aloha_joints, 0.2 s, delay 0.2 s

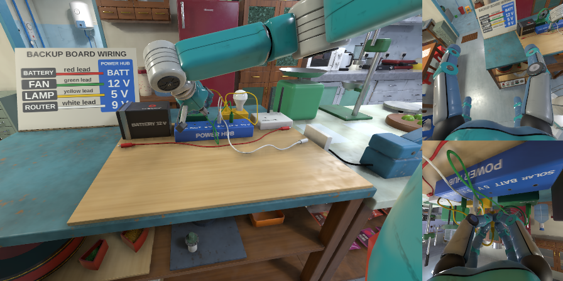R joints 61 53 -72 98 30 -107 72, 530 -402 109, 34 -73 -59, 84 -5 54, 7, tips 0 -8 123, 7 0 123, 0 13 122, -14 0 121. L joints 5 75 51 132 -74 81 -51, 341 368 429, 72 -48 -50, -29 -86 42, 126, tips 0 73 123, 73 0 123, 0 -73 123, -73 0 123. Torso joints 470. Base. Head -44 28. Camera 142 -63 271, 64 -61 -47, -69 -72 0
[0.082, 1.300, 0.886, 2.296, -1.296, 1.414, -0.882, 1.00, 0.000, 0.073, 0.123, 0.073, 0.000, 0.123, 0.000, -0.073, 0.123, -0.073, 0.000, 0.123, 1.065, 0.921, -1.256, 1.708, 0.520, -1.871, 1.262, 0.06, 0.000, -0.008, 0.123, 0.007, 0.000, 0.123, 0.000, 0.013, 0.122, -0.014, 0.000, 0.121, 0.470, 0.000, 0.000, 0.000, -0.767, 0.489]

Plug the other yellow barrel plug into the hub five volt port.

[0.082, 1.300, 0.886, 2.295, -1.295, 1.414, -0.882, 1.00, 0.000, 0.073, 0.123, 0.073, 0.000, 0.123, 0.000, -0.073, 0.123, -0.073, 0.000, 0.123, 1.045, 0.885, -1.274, 1.653, 0.483, -1.845, 1.279, 0.00, 0.000, -0.006, 0.122, -0.001, 0.000, 0.119, 0.000, -0.019, 0.093, 0.019, 0.000, 0.093, 0.470, 0.000, 0.000, 0.000, -0.764, 0.488]
